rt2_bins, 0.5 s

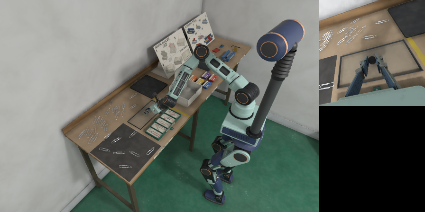R 630 182 37, 70 -7 -71, -11 -99 -1, 24. Base. Camera -38 1096 1186, 37 -61 -70, -86 -51 -2

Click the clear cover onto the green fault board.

0 108 131 160 128 128 128 255 128 128 128
